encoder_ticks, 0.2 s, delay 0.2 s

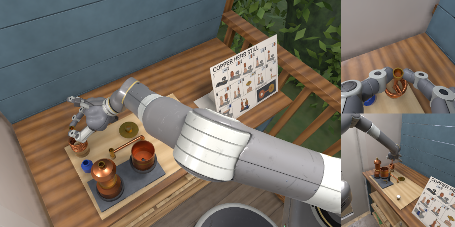R joints -21 66 -45 87 104 62 -42, 857 -1 190, 69 34 -64, 47 -88 3, 12, tips 0 -19 175, 30 108 170, 0 16 177, -30 106 171. Torso joints 925. Base. Camera 424 313 940, 16 -56 -81, -92 -38 7
1811,2800,1533,3035,3227,2755,1572,12,0,-19,175,30,108,170,0,16,177,-30,106,171,925,0,0,2048

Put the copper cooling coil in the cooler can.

1771,2709,1497,3135,3179,2780,1561,0,0,-1,167,30,104,172,0,-11,165,-30,100,174,924,0,0,2048
